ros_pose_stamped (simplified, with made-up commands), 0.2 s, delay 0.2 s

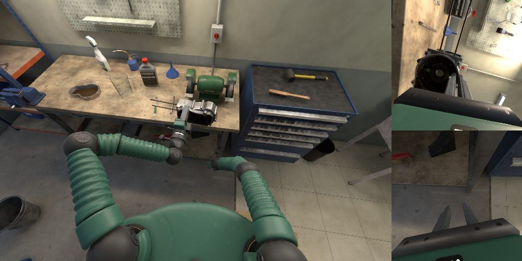R 571 -88 420, 35 7 -93, 20 -98 0, 34. L 636 88 953, 99 -11 0, 1 5 100, 8. Base. Head 4 56. Camera 108 5 1559, 55 4 -83, 7 -100 0
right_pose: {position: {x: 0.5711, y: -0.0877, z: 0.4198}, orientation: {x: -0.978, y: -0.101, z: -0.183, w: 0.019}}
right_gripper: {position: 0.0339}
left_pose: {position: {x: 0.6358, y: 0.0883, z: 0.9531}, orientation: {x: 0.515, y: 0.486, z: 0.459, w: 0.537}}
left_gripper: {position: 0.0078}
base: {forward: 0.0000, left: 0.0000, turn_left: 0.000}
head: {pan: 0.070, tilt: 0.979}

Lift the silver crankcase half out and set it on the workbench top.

right_pose: {position: {x: 0.5708, y: -0.0876, z: 0.4205}, orientation: {x: -0.978, y: -0.101, z: -0.184, w: 0.019}}
left_pose: {position: {x: 0.6949, y: 0.0794, z: 0.9316}, orientation: {x: 0.504, y: 0.490, z: 0.459, w: 0.543}}
left_gripper: {position: 0.0000}
head: {pan: 0.067, tilt: 0.979}
